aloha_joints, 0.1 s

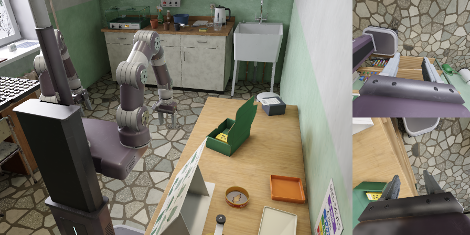R joints 0 13 36 107 0 24 4, 376 -191 183, -1 0 -100, 8 100 0, 62. L joints 29 23 31 102 18 27 -137, 382 329 170, 5 -13 -99, 100 -3 6, 59. Torso joints 787. Base. Camera -712 -685 947, 79 32 -52, 35 -94 -5
[0.503, 0.395, 0.541, 1.777, 0.321, 0.469, -2.399, 0.63, 0.005, 0.229, 0.633, 1.876, 0.000, 0.415, 0.075, 0.66, 0.787, 0.000, 0.000, 0.000]

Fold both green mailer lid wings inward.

[0.504, 0.395, 0.541, 1.777, 0.321, 0.470, -2.399, 0.63, 0.004, 0.229, 0.633, 1.876, 0.000, 0.415, 0.076, 0.66, 0.787, 0.010, 0.013, -0.046]
